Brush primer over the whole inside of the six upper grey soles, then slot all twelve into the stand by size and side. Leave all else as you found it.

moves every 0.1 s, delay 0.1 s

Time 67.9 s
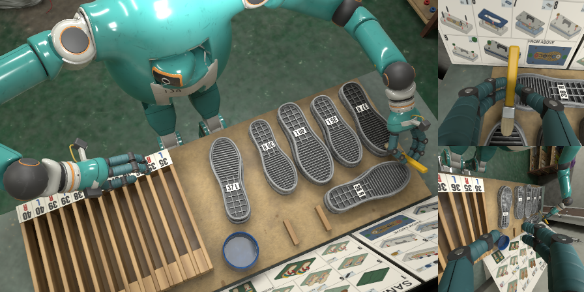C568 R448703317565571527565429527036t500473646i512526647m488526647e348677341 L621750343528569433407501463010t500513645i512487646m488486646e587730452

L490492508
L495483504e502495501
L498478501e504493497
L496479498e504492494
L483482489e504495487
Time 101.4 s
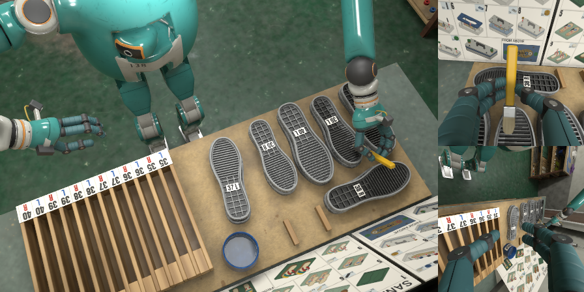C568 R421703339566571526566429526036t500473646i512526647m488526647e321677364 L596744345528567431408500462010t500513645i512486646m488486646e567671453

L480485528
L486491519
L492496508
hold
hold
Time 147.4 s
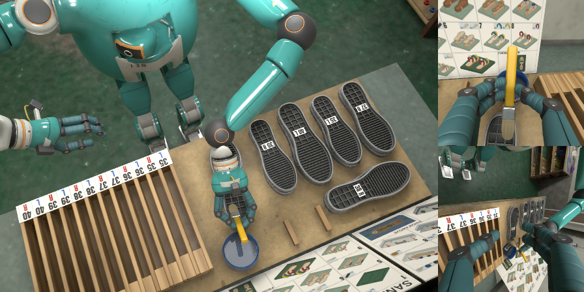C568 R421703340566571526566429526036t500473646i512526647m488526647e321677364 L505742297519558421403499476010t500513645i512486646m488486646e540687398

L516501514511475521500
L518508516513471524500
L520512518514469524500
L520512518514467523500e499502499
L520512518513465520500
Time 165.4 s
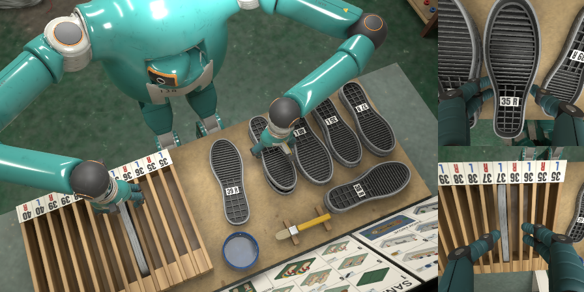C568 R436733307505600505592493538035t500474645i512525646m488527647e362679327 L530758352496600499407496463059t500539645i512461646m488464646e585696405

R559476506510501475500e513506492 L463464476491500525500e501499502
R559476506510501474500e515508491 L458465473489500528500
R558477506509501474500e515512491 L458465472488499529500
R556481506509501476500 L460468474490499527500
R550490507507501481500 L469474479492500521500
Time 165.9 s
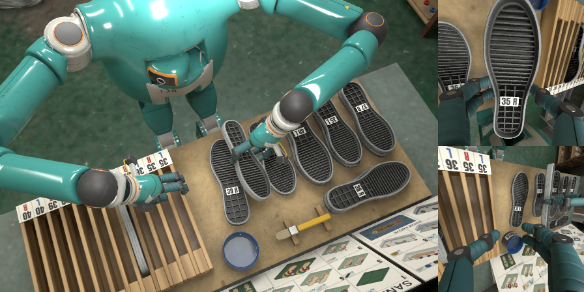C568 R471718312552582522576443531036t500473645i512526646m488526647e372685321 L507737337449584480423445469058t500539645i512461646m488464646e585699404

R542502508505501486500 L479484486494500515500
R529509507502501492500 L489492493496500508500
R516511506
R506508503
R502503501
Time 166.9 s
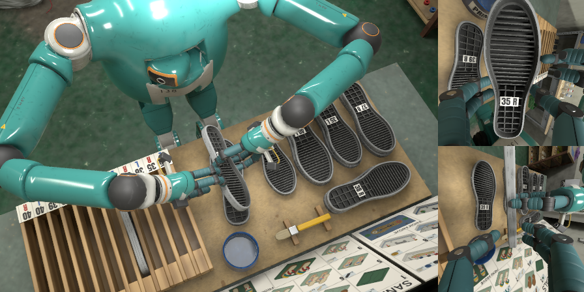C568 R489720315566571526566429526033t500474645i512525646m488525647e379692318 L499730331435571474434430474058t500538645i512461646m488464646e584703403

R507508504t500507498i500495499m500494499
R510511504t500499500i500500501m500500501e506502498
R512512505m500501500
R509509504
R506506503t500498501i500501500
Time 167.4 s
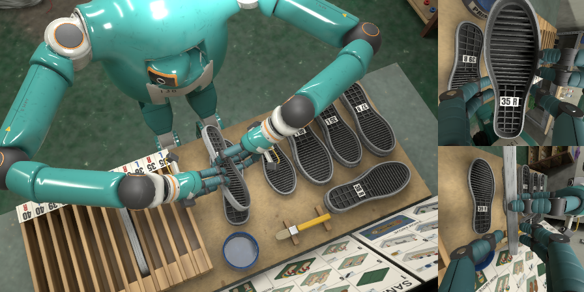C568 R493725318566570527566429526028t500477645i512523647m488522647e383693317 L498730331435571474434430474058t500538645i512461646m488464646e584703403

R503503501
hold
hold
hold
R500501500t500505500i500495500m500496500
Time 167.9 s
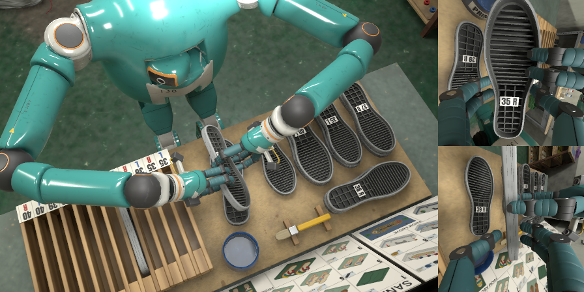C568 R494727318566570527566429526030t500476646i512523647m488523646e383694317 L498730331435571474434430474058t500538645i512461646m488464646e584703403

hold
Rt500505500i500495500m500496500
Rt500505500i500495500m500496500
Rt500505500i500495500m500496500
Rt500505500i500495500m500496500
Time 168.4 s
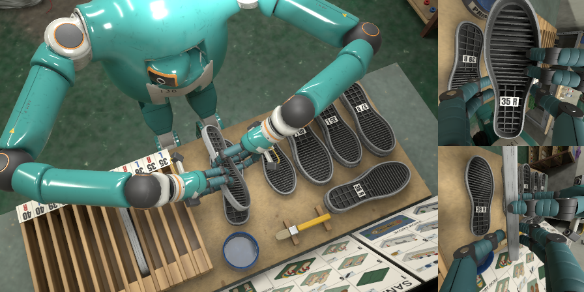C568 R494727318566570527566429526020t500481646i512518647m488519646e383694317 L498730331435571474434430474058t500538645i512461646m488464646e584703403

Rt500505500i500495500m500496500
Rt500505500i500495500m500495500
Rt500504498i500496498m500497499
Rt500513493i500490495m500491496
Rt500521489i500484492m500485493
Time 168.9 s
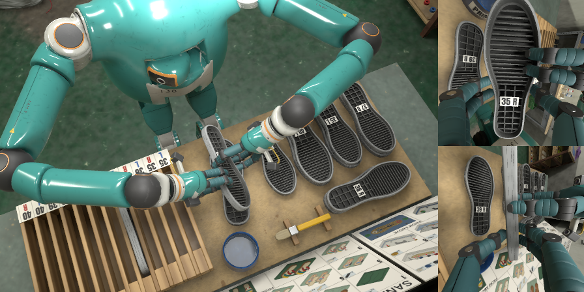C568 R495727318566570527566429526011t500486646i512513647m488515647e383694317 L498730331435571474434430474058t500538645i512461646m488464646e584703403

Rt500523488i500482492m500483493
Rm500484493 Lt500481496i500515498m500515497
R500499500 Lt500493499i500505499m500505499
Lt500501500i500499500m500499500
Lt500502500i500498500m500497500
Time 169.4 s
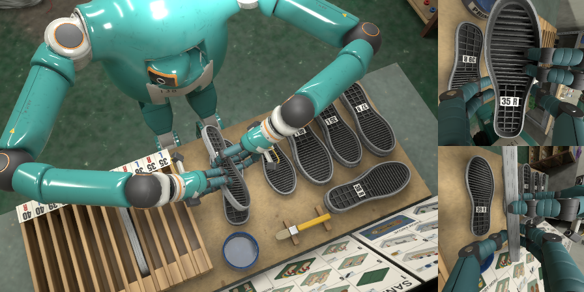C568 R495727318565571526566429526006t500489644i512511646m488513645e384694317 L498730331435571474433430474059t500539645i512462646m488464646e584703403

L502498501t500502500i500497500m500497500
R499500500 L508492504t500503500i500496500m500496500
R496501498499501502500 L516487507501500499500t500511500i500487500m500486500
R485505492496501510500 L528494514503500494500t500512500m500486500
R472509485492500518500 L539504520504500488500t500508500i500492500m500490500
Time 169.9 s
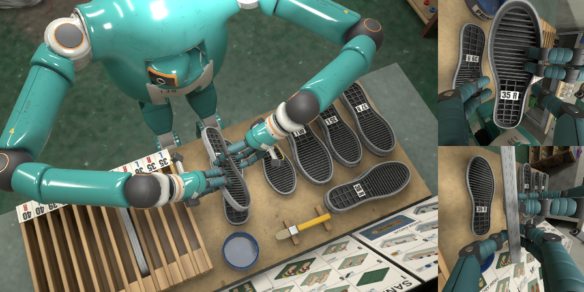C568 R494727318565572526567430526005t500489644i512511646m488512645e383694317 L502727333435572474433431473072t500545645i512455646m488458647e585701405

R462513479488500525500 L545515525506500484500i500498500
R456515476486500529500 L548523527508500482500
R455516475485500531500e509475500 L548526527508500481500
R456516476486500530500e512479500 L548526527508500480500
R464512480488500525500 L549527527508500480500
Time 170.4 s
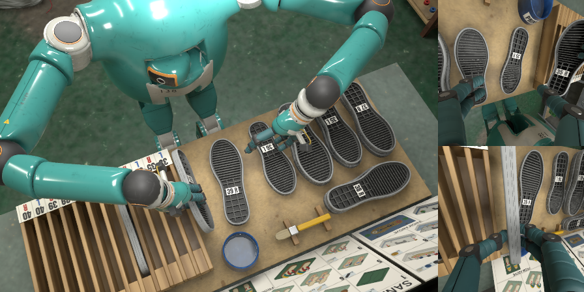C568 R470736305521598504591479537005t500489644i512511646m488512645e386680317 L529737348462591484415459466088t500553645i512448646m488448647e591692420

R474508485492500518500 L548527527508500480500
R486506492496500511500 L546526526508500481500
R495502497498500504500 L541522523507500483500e502493512
L531517517506500487500
L519510511504500492500
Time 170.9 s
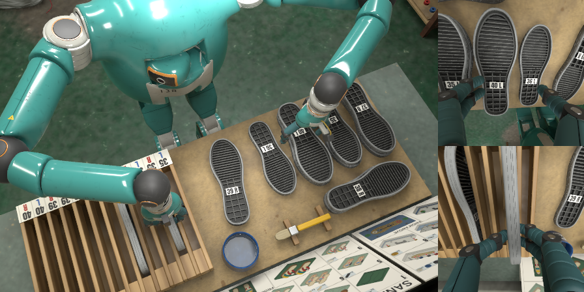C568 R460739299498600494593504537005t500489644i512511646m488512645e388679317 L552750361492600497408492463088t500553645i512448646m488448647e593689428

L509504505501500496500
hold
hold
hold
hold
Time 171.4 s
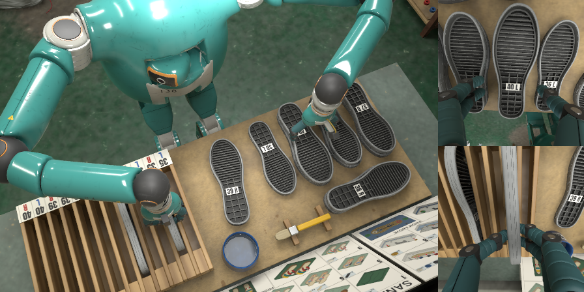C568 R460739299498600494593504537005t500489644i512511646m488512645e388679317 L558752364500600500407500462088t500553645i512448646m488448647e593689429

R500501500501501500500 L499504500
R499503500502502500500 L499508499
R499509499503501499500i500483492m500487495 L500514499501501500500
R499515499503501499500 L500519498
R499520499 L499522499
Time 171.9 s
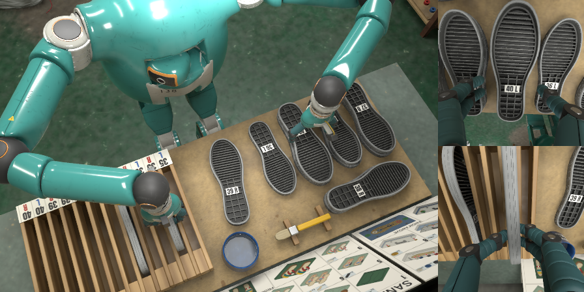C568 R460741299499600496593502536005t500489644i512511646m488512645e388680317 L558756363500600500407500463088t500553645i512448646m488448647e593691428

R500523500 L500521499
R500523500 L500518500
R500520500 L500513500
R500514500 L500507500
R500509500 L500503500
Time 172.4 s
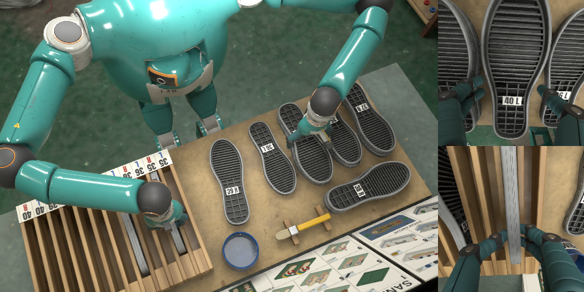C568 R460753299499600497593502535005t500489644i512511646m488512645e388686316 L557766363500600501407500463088t500553645i512448646m488448647e593696427

R500504500
hold
hold
Rt500510495i500491496m500493497 Lt500489500i500509500m500508500
R500500500t500499500i500499500m500499500 L500501500t500486500i500512500m500512500
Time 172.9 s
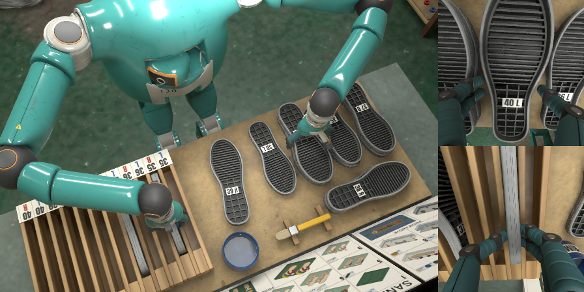C568 R460755299499600497593502535005t500489644i512511646m488512645e388687316 L557767363500600501407500463088t500553645i512448646m488448647e593696427

Rt500499500i500501500m500501500 Li500512500m500512500
Rt500498500i500503500m500503500 Lt500504500i500500501m500512500
R500500500t500497500i500504500m500504500 Lt500499500i500505500m500503500
R500497500t500491500i500509500m500509501e500495500 Lt500487499i500512499m500509499
R500487500t500487500i500512500m500512501e500490501 Lt500474497i500519498m500514498
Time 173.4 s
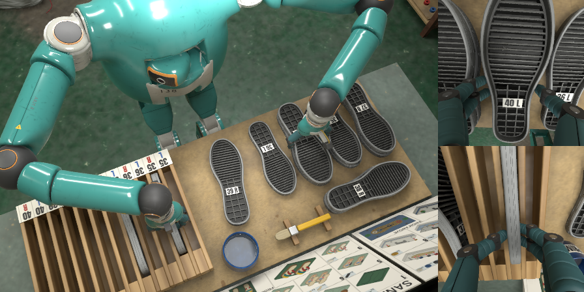C568 R460755299499600497593502535011t500486644i512514646m488514645e388687316 L557767363500600501407500463076t500549646i512453647m488458647e593696427

R500476500t500489500m500509501 L500499500t500473496i500519498m500516498
R500467500t500494501 L500496500t500471495i500523497m500520497
R501465501501500499500 L500492500i500524497m500521497
R506463503503500494500t500499501 L497480498499500501500
R512464508505499487500 L492471495498500503500
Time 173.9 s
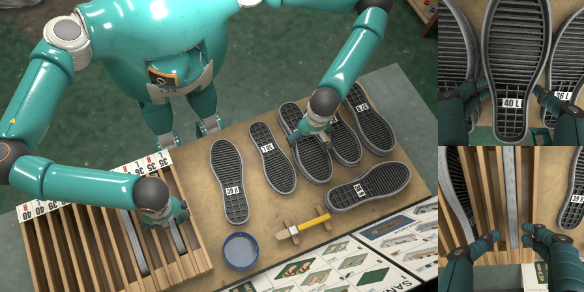C568 R460742299500600498594501535035t500474645i512526646m488525646e387681317 L557765363500600501407500463069t500544645i512456646m488459647e593695427

R520465513509499479500 L480469489497500507500
R526466517512499472500e479502505 L468471483496500512500
R529467518514499468500e477507506 L458475477494500516500
R530468519513499468500 L452477473493500518500
R530477518511499473500 L449477472493500519500
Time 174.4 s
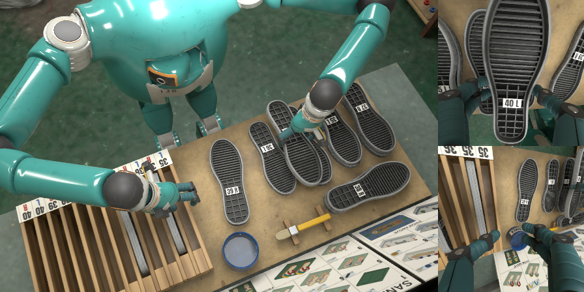C568 R472723307540591515584457533035t500473646i512526646m488525646e378680319 L544751356483598494408482464067t500543645i512457647m488460647e592693424

R529490516509499479500 L448478472493499519500e494509478
R525503513506500488500 L449477471492499520500e493510478
R518511509502500495500 L450477472492500520500e491513478
R510509505 L452479474493500519500
R503504501 L455481476493499517500
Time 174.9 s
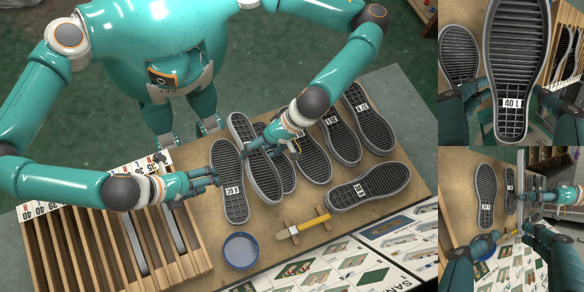C568 R487718315566571526566429526035t500473646i512526646m488525646e377688318 L515738340450585481422447468067t500543645i512457647m488460647e588699411

L466487482495499512500
L479491489497500508500
L491495495498500504500
hold
hold
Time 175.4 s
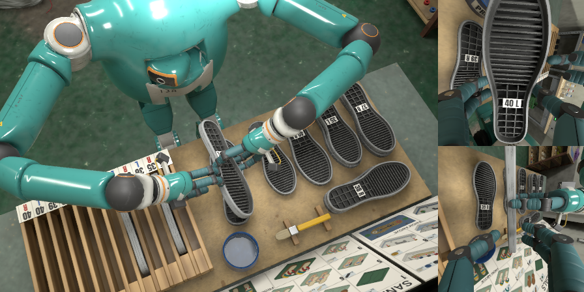C568 R488719315566571526565429527035t500473646i512526646m488525646e378689318 L499731332435571475434430473067t500543645i512457647m488460647e583704403

hold
R501501500t500503500i500497501m500498501 L500500500
R503503501501500501500t500506499i500497500m500497500
R506506502502500501500t500502500i500498500m500498500
R508508502502499501500t500507498i500495499m500495499
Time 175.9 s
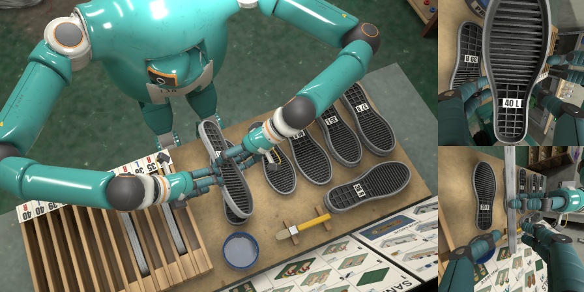C568 R488720315565571527566429526032t500475646i512524647m488524647e379689318 L499731332435571474434430473067t500543645i512457647m488460647e584704403

R510511503t500499500i500499500m500499500
R511512505
R509510504m500502501
R506507503
Rm500501500
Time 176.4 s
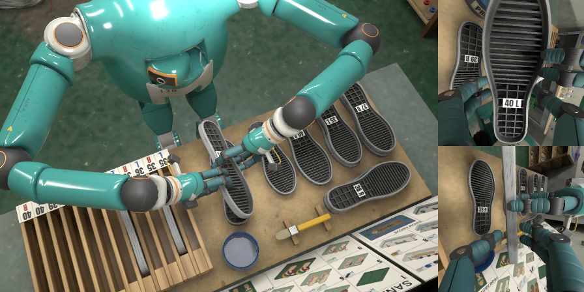C568 R493725317564571529566430526028t500477645i512522646m488522647e383692317 L499731332435571475434430473067t500543645i512457647m488460647e584704403

R501501500
hold
hold
R500500500t500504500i500497500m500496500
Ri500496500m500495500
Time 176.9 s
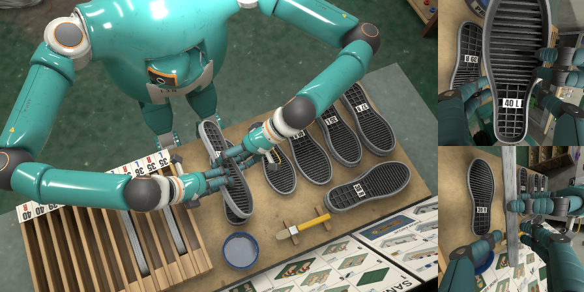C568 R494726317564571529566430526029t500476645i512522646m488523647e384693317 L499731332435571474434430473067t500543645i512457647m488460647e584704403

Rt500504500i500496500m500495500
Rt500504500i500496500m500495500
Rt500504500i500496500m500495500
Rt500504500i500496500m500495500
R500501500t500504500i500501500m500495500
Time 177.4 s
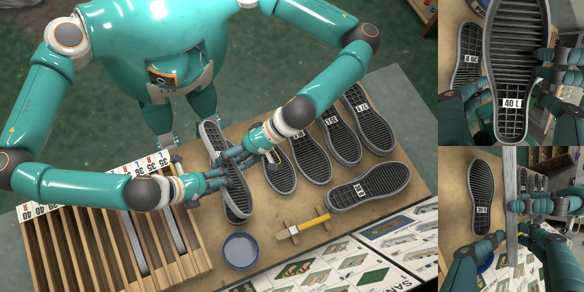C568 R494726317565571529566430526018t500482645i512518646m488516647e384693317 L499731332435571475434430473067t500543645i512457647m488460647e584704403

Rt500499500i500501500m500495500
Rt500504498i500495498m500497498
Rt500513494i500488496m500490495
Rt500522489i500482493m500485492
Rt500522489i500482493m500484493
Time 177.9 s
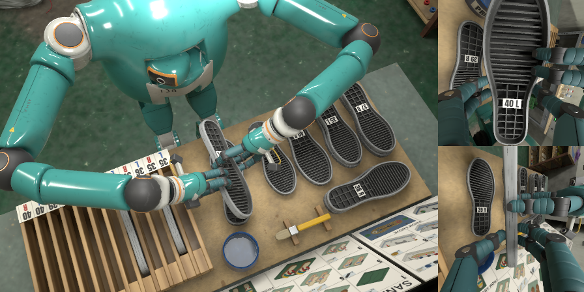C568 R494726317564571529566430526013t500485645i512517646m488512646e384693317 L499731332435571475434430473067t500543645i512457647m488460647e584704403

R500499500i500482493 Lt500481498i500516499m500514498
Rt500519491i500481493 Lt500494500i500505500m500505500
Lt500501500i500499500m500499500
L501499500t500502500i500497500m500497500
L502498501t500502500i500497500m500497500
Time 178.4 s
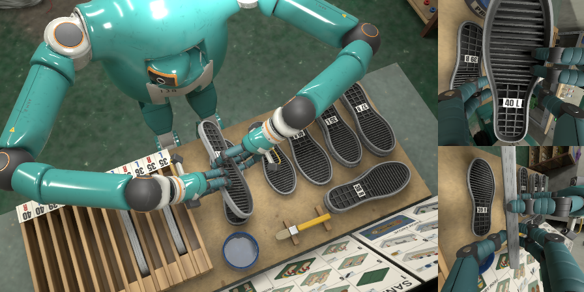C568 R494726317564571528566430526008t500487643i512514646m488510645e384693317 L499731332435572475434430473071t500546645i512456647m488459647e584704403

R498499499 L510491504t500503500i500496500m500496500
R493499497500500501500 L520486509501500499500i500496500m500494500
R477499489498500505500 L534492516502500494500i500498500
R461498481496500508500i500487494e477485507 L545504523504500490500i500501500m500497500
R449497475495500510500e472482510 L551512527506500487500i500501500
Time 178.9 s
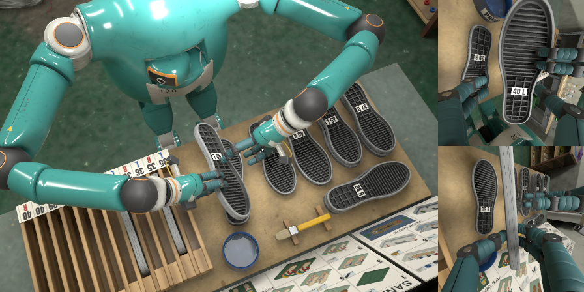C568 R490726315562573527569432527006t500488643i512512645m488510645e382692317 L508727335438574475431433472079t500549645i512451647m488453647e587700409

R444496473495500511500e472483511 L553517528506500485500
R442496472494500512500e474485512 L555519528506500485500
R441497472494500512500e477487512 L555520529507500485500
R442495471494500512500e479487513 L554519529506500485500
R441498471495500512500e483489511 L554520528506500485500
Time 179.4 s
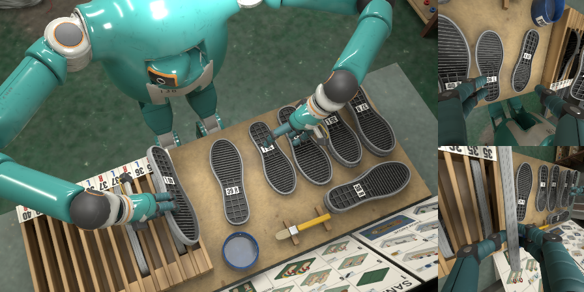C568 R456725299544588517581452533006t500488643i512511645m488510645e365682325 L541737352462591485416459465079t500549645i512452647m488452647e593691431

R441497471495500512500e484490511 L555519528506500484500
R442498471494501512500e486491510 L554520528507500484500
R443496471494501512500e488491510 L553519528506500485500
R442497472494500512500 L551519527506500486500
R442497472494500513500 L543515522505500488500
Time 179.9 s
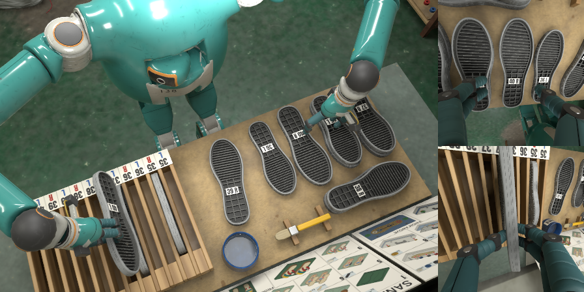C568 R424723283525597507590475536006t500488644i512511645m488510645e357677331 L570748368488599496408488462079t500549645i512452647m488452647e593685444

R442499472494500513500 L531512516504500491500
R443498471494500512500 L517506508502500494500
R445500473495500511500 L506502503
R456507479496500510500
R469516484496501507500
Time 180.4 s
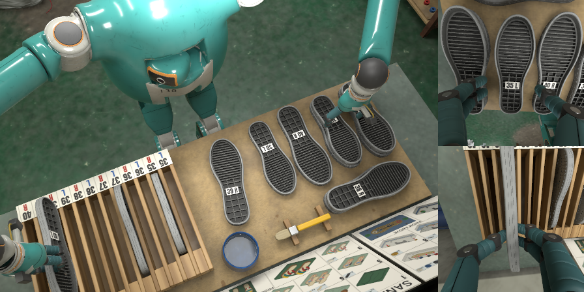C568 R396723269505600498593496538006t500488644i512511645m488510645e354676333 L582752374500600500408500461079t500549645i512452647m488452647e593684447

R484524491498501504500e497503502
R494528497499500502500 L500500499
R500523500
R500515500
R500507500
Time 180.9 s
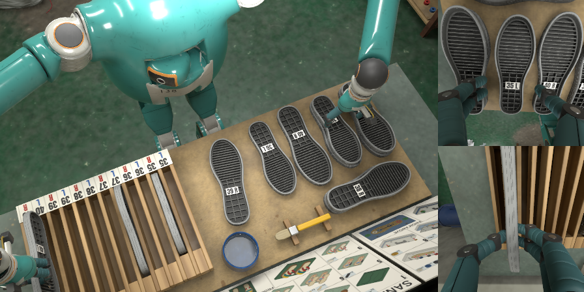C568 R387735264498600494593504537005t500488644i512511645m488510645e353679333 L582752374500600500408500461079t500549645i512452647m488452647e593684447

hold
hold
R501499501501501502500 L500503500
R501500502501501503500 L500507500
R501505502501501504500 L500514500
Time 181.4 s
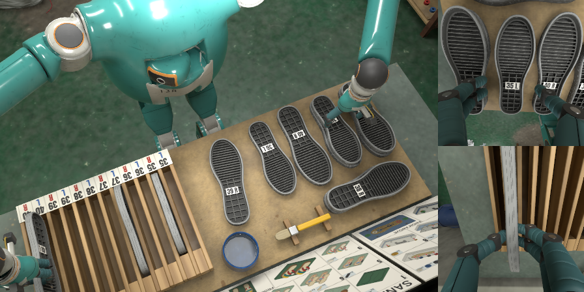C568 R387736265496600495593505537005t500488644i512511645m488510645e353680333 L582753374500600500408500461079t500549645i512452647m488452647e593684447

R501511502501501504500 L500519499500501500500
R501517501501501503500 L499522499
R501521500 L499521500
R500522500 L500518501
R500520501 L500513500
